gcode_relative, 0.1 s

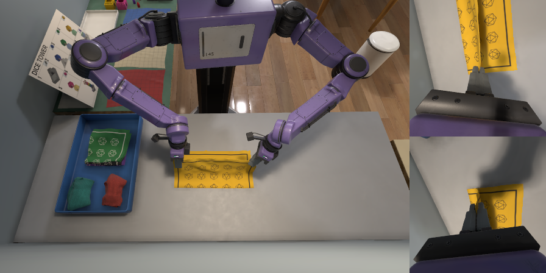R 499 -226 887, 35 -10 -93, -93 9 -35, 6. L 525 80 897, 20 -38 -90, -84 40 -36, 2. Base. Camera 783 -132 1757, -42 3 -91, 9 100 -1

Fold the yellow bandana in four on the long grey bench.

T1 G91 G1 X-7.3 Y0.3 Z-7.4 A0.2 B-1.5 C0.4 S5.2
T2 G91 G1 X-7.8 Y0.4 Z-8.3 A0.3 B-2.2 C-1.5 S0.3
